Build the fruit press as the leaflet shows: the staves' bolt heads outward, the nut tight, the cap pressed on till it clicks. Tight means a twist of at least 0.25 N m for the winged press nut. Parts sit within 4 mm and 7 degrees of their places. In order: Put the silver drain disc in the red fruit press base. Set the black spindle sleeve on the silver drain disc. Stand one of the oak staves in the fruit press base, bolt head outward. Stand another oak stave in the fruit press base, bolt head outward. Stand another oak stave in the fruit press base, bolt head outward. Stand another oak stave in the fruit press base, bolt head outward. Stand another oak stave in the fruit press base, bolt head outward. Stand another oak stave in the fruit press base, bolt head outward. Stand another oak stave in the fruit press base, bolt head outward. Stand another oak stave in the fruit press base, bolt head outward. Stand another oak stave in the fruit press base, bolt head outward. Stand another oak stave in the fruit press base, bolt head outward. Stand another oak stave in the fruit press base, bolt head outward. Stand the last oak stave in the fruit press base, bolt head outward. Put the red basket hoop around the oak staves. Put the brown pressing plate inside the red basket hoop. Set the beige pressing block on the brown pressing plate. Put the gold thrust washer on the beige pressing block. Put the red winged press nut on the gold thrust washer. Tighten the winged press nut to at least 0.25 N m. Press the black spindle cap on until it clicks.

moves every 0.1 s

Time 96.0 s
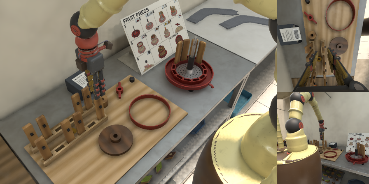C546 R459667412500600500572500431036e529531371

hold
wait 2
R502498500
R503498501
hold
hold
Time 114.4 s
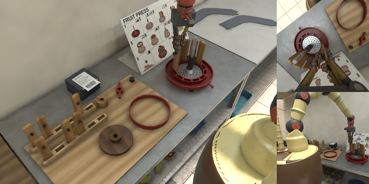C546 R546668482500600500404500473011e570532405

hold
hold
R500499499
R500501499
R500503498
R500504498
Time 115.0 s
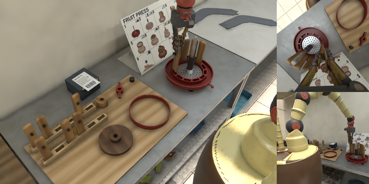C546 R546669482500600500404500473011e570532406

R500504498
R500504498
R501504498
R501504498
R500504499
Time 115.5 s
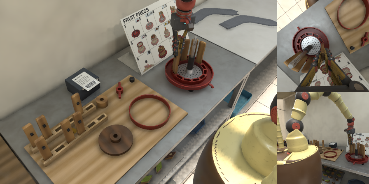C546 R546672482500600500404500473011e569534407

R500504499
R500504498
R500504498
R500503499
R500503499
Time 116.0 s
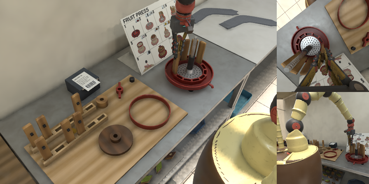C546 R546675482500600500404500473011e569536408

R500503499
R500504498
R500503498
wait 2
R500499499500500500514
R500499499500500500513
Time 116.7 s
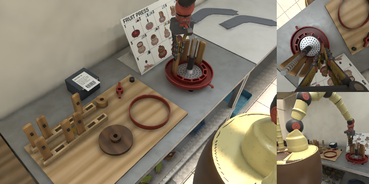C546 R546677482500600500404500473011e569537409

hold
hold
hold
hold
hold
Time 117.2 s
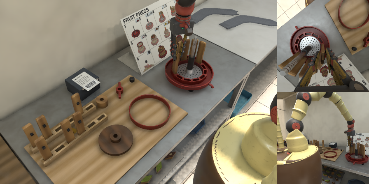C546 R546678482500600500404500473024e568537409

R501492498
R500485498500500500512
R498471498500499500500
R496459497500498500500
R485456491500493500500
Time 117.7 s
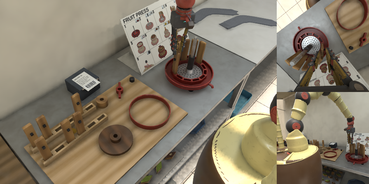C546 R545667482500600500404500472025e570531404

R471463482500487500500
R456476472500477499500
R445487466500468499500
R439495463499463500500
R438497463499461501500
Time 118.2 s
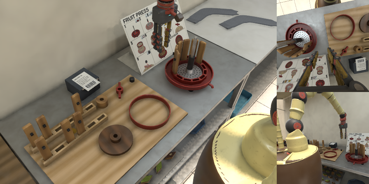C546 R522656468501600500426501433036e561525393

R439497463500461501500
R440497462500461501500
R440497462499461501500
R440497463499461501500
R439498464499461501500
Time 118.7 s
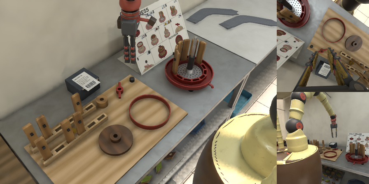C546 R489656448501600501488501401036e546525385

R440500464499461501500
R440500464499462501500
R441502463499462502500
R441504463499463502500
R441507464500467501500
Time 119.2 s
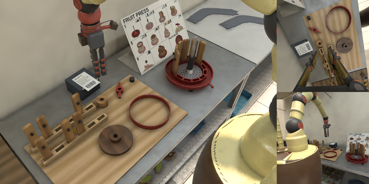C546 R457657429501600500555500416036e530532378

R446512467500477501500
R454517472500487502500
R471518482499495502500
R487517491
R498511498
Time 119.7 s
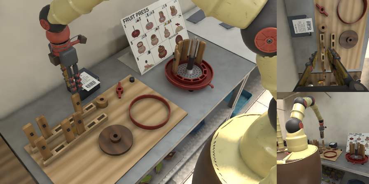C546 R436666416501600500573499431036e516542374

R502504500500500501500
hold
hold
hold
R501498500
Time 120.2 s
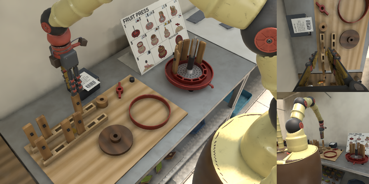C546 R436667416500600500573500432036e516542374

hold
hold
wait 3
R503498500
R504498501
hold
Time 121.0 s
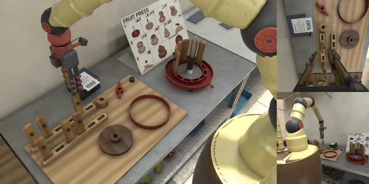C546 R437667416500600500573500432036e516542374

R502498500
hold
R501499499
R501505500
R501513500500501500500
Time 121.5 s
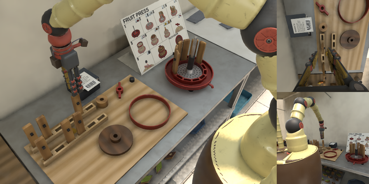C546 R437669417500600500573500431036e516543375

R502523500
R501529500
R502525500
R502516500500500501472
R502505500
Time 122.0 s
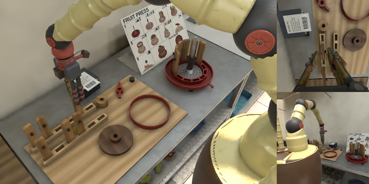C546 R437681417500600500572500431036e512550377

hold
hold
hold
hold
hold
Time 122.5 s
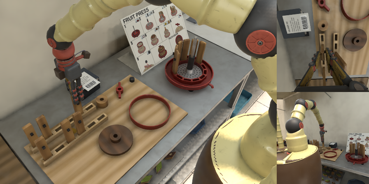C546 R437681417500600500572500431017e512550377

hold
hold
hold
R501498499500500500495
hold
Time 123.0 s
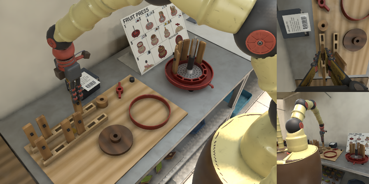C546 R437681417500600500572500431011e512550377

R501497500
R502492500
R502484500
R503471500
R506460502500502500500
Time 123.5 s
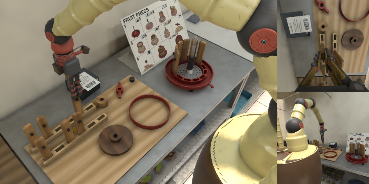C546 R437674417500600500572500431011e514546376

R515458507500505500500
R527463513500509500500
R542474520500516500500
R553483526500522499500
R560491529499525499500
